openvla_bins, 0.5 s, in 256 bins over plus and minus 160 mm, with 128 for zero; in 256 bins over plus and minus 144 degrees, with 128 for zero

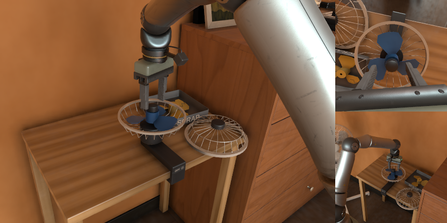R -40 -32 792, -6 87 49, -60 36 -71, 63. Camera 521, 6 -87 -49

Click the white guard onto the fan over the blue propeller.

189 126 147 130 95 109 146
